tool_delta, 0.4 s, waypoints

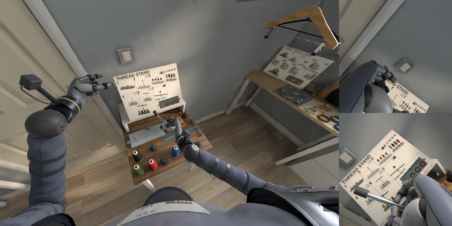R -43 497 345, -90 18 39, 40 3 92, 0, tips 18 35 106, 19 54 108, 7 45 63, -10 43 55, -22 42 50. L -255 256 376, 67 15 72, 73 -2 -68, 43, tips 15 -5 125, 15 -82 126, 6 -44 74, -10 -40 66, -21 -39 60. Base. Camera 765, 0 77 63, 100 0 0

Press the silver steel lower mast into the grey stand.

R500500500t501509495i501493496r500500500l500500500 L482525526471478520479t500485500i500513499m500500500r500500501l500500500 B500500500
